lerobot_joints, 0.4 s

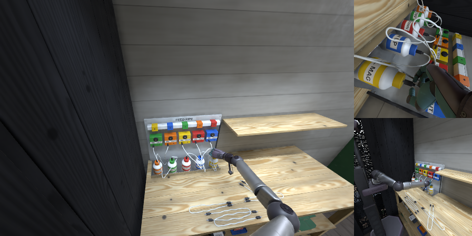R joints 65 103 84 57 -29 31 -151, 751 -286 175, 86 -24 -44, 27 96 0, 7, tips 18 32 106, 18 64 108, 6 43 75, -10 41 65, -22 39 59. Torso joints 832. Base. Camera 34 139 926, 87 -11 -47, -13 -99 0
{"j1.pos": 64.9, "j2.pos": 102.6, "j3.pos": 84.4, "j4.pos": 57.4, "j5.pos": -29.5, "j6.pos": 30.5, "j7.pos": -150.7, "grip.pos": 7, "thumb_x.pos": 17.7, "thumb_y.pos": 31.9, "thumb_z.pos": 106.5, "index_x.pos": 18.2, "index_y.pos": 63.6, "index_z.pos": 107.5, "middle_x.pos": 5.9, "middle_y.pos": 43.5, "middle_z.pos": 74.5, "ring_x.pos": -10.0, "ring_y.pos": 40.8, "ring_z.pos": 64.9, "little_x.pos": -21.7, "little_y.pos": 38.8, "little_z.pos": 59.2, "t1.pos": 832.4, "forward.pos": 0.0, "left.pos": 0.0, "turn_left.pos": 0.0}

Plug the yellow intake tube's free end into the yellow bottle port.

{"j1.pos": 64.4, "j2.pos": 101.1, "j3.pos": 83.2, "j4.pos": 57.1, "j5.pos": -29.2, "j6.pos": 30.6, "j7.pos": -147.9, "grip.pos": 5, "thumb_x.pos": 17.7, "thumb_y.pos": 34.1, "thumb_z.pos": 106.4, "index_x.pos": 17.7, "index_y.pos": 59.4, "index_z.pos": 108.0, "middle_x.pos": 6.0, "middle_y.pos": 44.2, "middle_z.pos": 74.0, "ring_x.pos": -9.9, "ring_y.pos": 39.9, "ring_z.pos": 66.6, "little_x.pos": -21.1, "little_y.pos": 39.0, "little_z.pos": 59.2, "t1.pos": 832.4, "forward.pos": 0.0, "left.pos": 0.0, "turn_left.pos": 0.0}
